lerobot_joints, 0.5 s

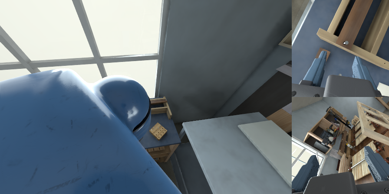R joints 72 60 125 -24 -96 41, 169 -760 1670, -9 -100 -1, -72 7 -69, 94. L joints 76 32 62 27 -93 -79, 308 719 994, 44 -10 -89, -9 -99 7, 54. Torso joints 835. Base. Head 62 46. Camera 68 71 1762, 33 61 -72, 88 -47 0
{"right_j1.pos": 71.5, "right_j2.pos": 60.5, "right_j3.pos": 125.0, "right_j4.pos": -23.6, "right_j5.pos": -95.5, "right_j6.pos": 41.3, "right_grip.pos": 100, "left_j1.pos": 76.1, "left_j2.pos": 31.7, "left_j3.pos": 62.0, "left_j4.pos": 26.7, "left_j5.pos": -92.9, "left_j6.pos": -78.7, "left_grip.pos": 58, "t1.pos": 835.3, "forward.pos": 0.0, "left.pos": 0.0, "turn_left.pos": 0.0, "pan.pos": 61.7, "tilt.pos": 46.0}

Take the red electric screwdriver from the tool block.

{"right_j1.pos": 71.6, "right_j2.pos": 60.5, "right_j3.pos": 125.0, "right_j4.pos": -23.5, "right_j5.pos": -95.5, "right_j6.pos": 41.3, "right_grip.pos": 100, "left_j1.pos": 78.8, "left_j2.pos": 30.4, "left_j3.pos": 66.9, "left_j4.pos": 20.0, "left_j5.pos": -94.9, "left_j6.pos": -59.7, "left_grip.pos": 70, "t1.pos": 835.3, "forward.pos": 0.0, "left.pos": -0.1, "turn_left.pos": 0.0, "pan.pos": 61.7, "tilt.pos": 46.0}
